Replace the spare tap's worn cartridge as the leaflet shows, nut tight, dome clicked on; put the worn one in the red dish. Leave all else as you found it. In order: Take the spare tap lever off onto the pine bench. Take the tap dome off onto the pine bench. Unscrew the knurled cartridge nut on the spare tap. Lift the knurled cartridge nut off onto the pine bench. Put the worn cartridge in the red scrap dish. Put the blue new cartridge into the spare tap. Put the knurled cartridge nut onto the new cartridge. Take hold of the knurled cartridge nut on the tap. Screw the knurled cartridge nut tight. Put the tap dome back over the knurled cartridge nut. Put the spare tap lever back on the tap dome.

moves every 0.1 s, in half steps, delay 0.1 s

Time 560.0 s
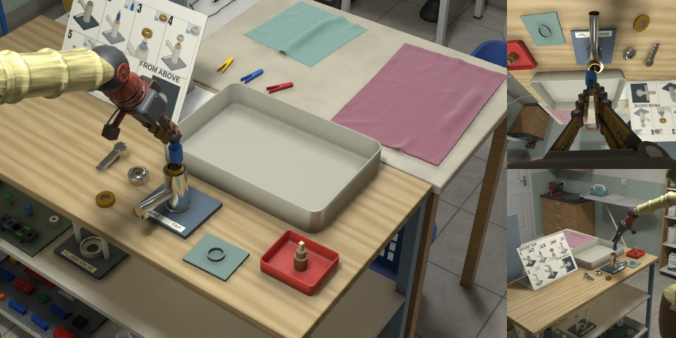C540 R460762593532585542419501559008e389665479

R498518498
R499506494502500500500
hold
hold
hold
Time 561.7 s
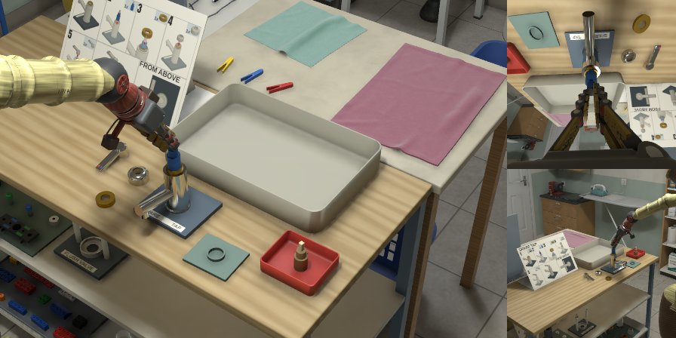C540 R460769594531585543419500559008e390666482

R500510498
R498510498
R498508496
R500508496
R500508496
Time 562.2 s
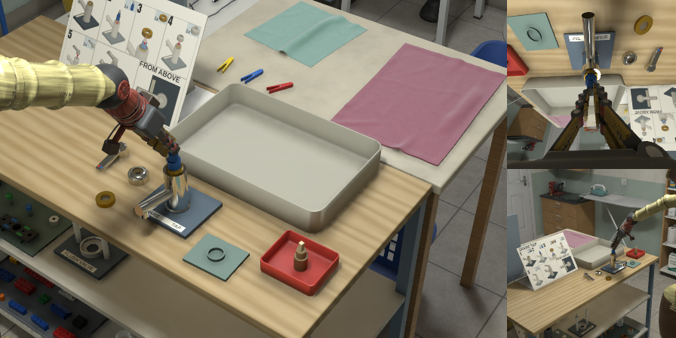C540 R460772594531585543419500559008e391666483

R500508498
R500508498
R500508498
R500508496
R500508496
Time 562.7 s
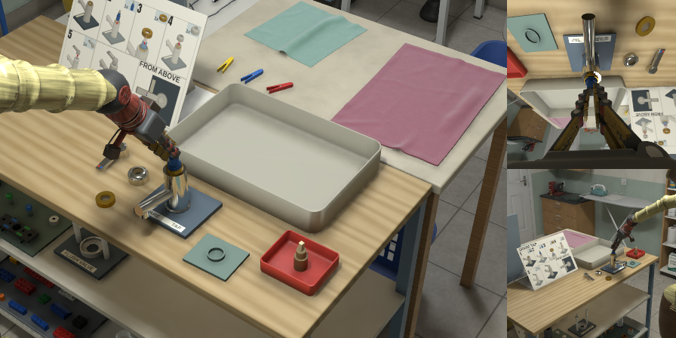C540 R460775594531585543419500559008e392667484

R500506498
R500502498
hold
hold
R500496498
hold
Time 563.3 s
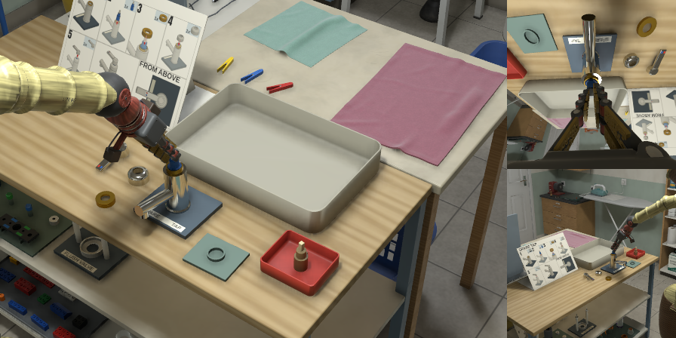C540 R460776594531585543419500559008e392667485

hold
hold
R500498498500500500514
hold
hold
hold
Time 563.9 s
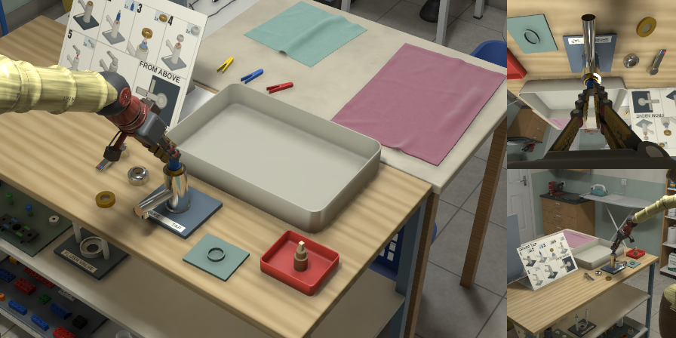C540 R460776594531585543419500559014e392667485

R500496496
hold
hold
hold
R498480498498496500538
R496464498494490501500
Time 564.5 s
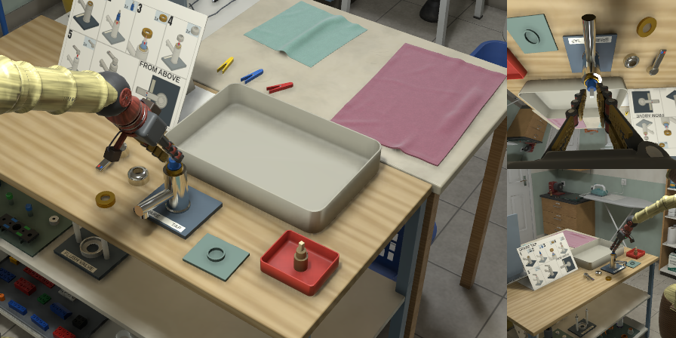C540 R460776594531585543419500559022e392667485

R486446501488484503500
R469444505483476507500
R445458513479472506500
R424482517477468506500
R414502520475468506500
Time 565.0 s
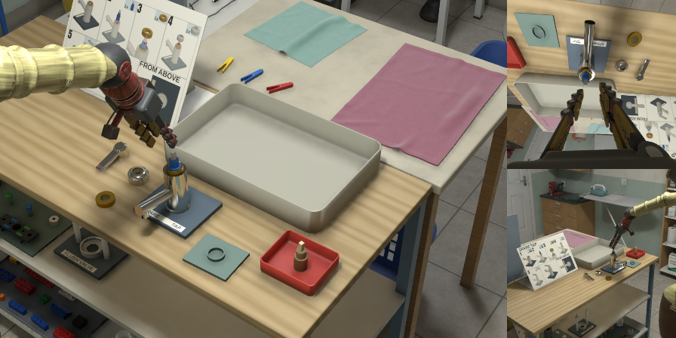C540 R452766596521591536410504543043e391665485

R416514520477468508500
R424534515477468508500
R433554512477466508500
R441574511477466508500
R449586509477468508500
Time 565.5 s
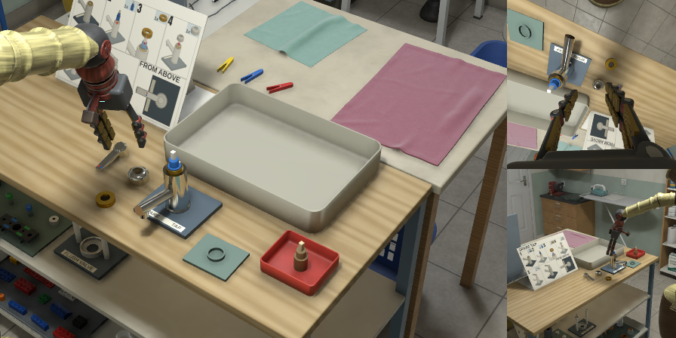C540 R433774600509598520401506514060e393668497

R451596508477468508500
R453592508479468506500
R459584504482474504500
R470572501486480505500
R484554501
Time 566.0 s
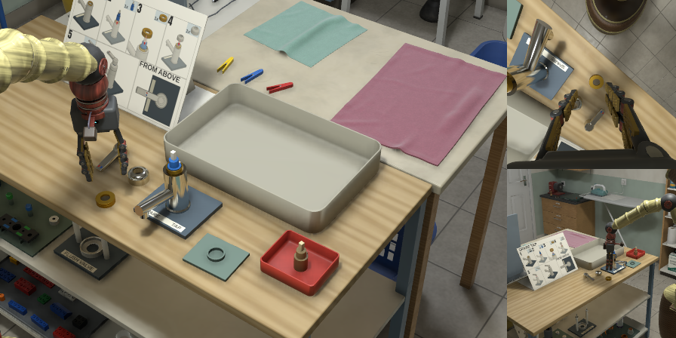C540 R421797603501600502401501488060e396675515

R494538499498496502500
R498518496
hold
R500498498502500500500
hold
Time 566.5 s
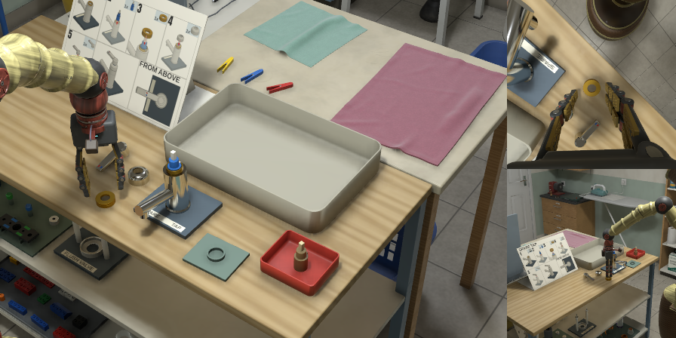C540 R420805603500600499401500485060e397677519

hold
hold
hold
R500506496500500500495
R498518496
R498528496
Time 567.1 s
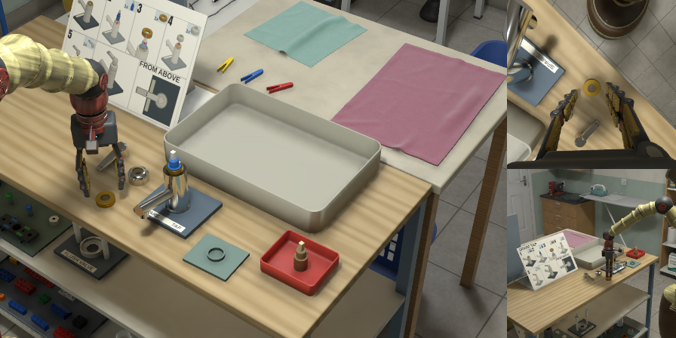C540 R420805603500600500401500485060e397678519

R498530498
R500526498
R500518498
R500508498
hold
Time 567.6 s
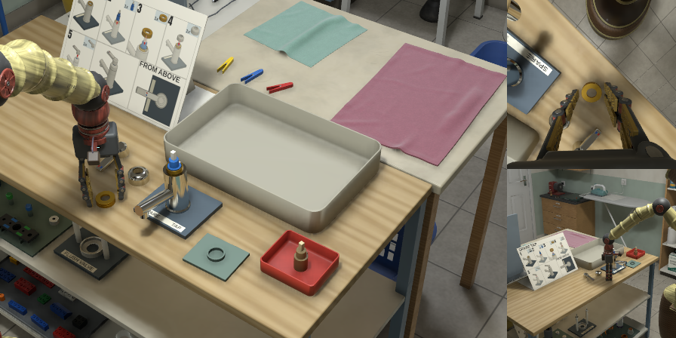C540 R420813603500600499401500485055e398680522

hold
R500496496500500500460
R500496496500500500460
R500496498502500500460
hold
R500496498500500500500
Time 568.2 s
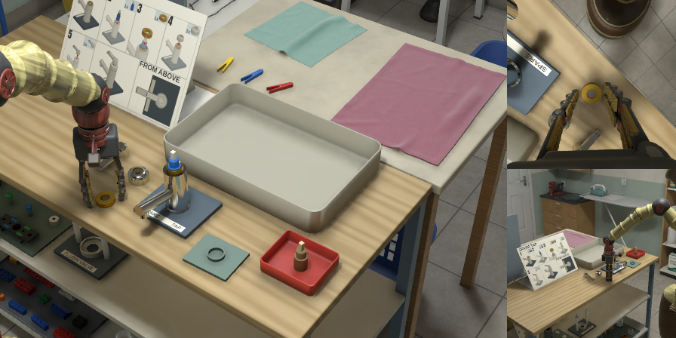C540 R420813603500600500401500485055e398680522

hold
hold
hold
R498496496500500500460
R500496496500500500490
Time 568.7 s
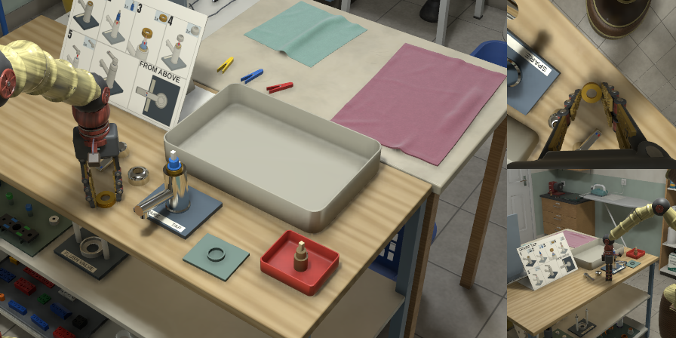C540 R420813603500600500401500485043e398680522

R500496498500500500490
R500496498502500500490
hold
hold
hold
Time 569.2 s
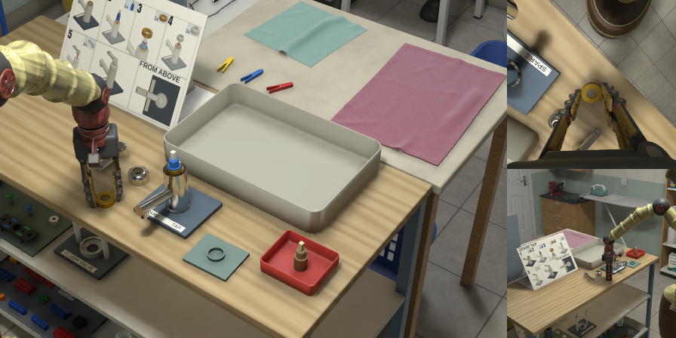C540 R420813603500600500401500485042e398680522

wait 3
R500478498500494500500
R500456498500488500500
R506424497500480500500
R515406493500474500500
R531392493500468500500
